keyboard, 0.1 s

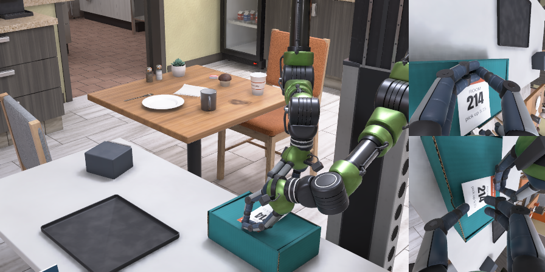R 185 697 1186, -48 76 -43, -58 -65 -50, 26, tips 0 -22 145, 12 21 147, -12 21 146. L 105 723 1103, -62 76 17, -47 -54 70, 0, tips 0 7 144, 12 -4 146, -12 0 144. Base. Camera 825, 0 40 92, 100 1 0

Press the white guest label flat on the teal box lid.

R> d2 r5 w17 k2 e2 l1 z15 thumb 0 -8 0 index 0 8 0 middle 0 8 0 L> d9 w8
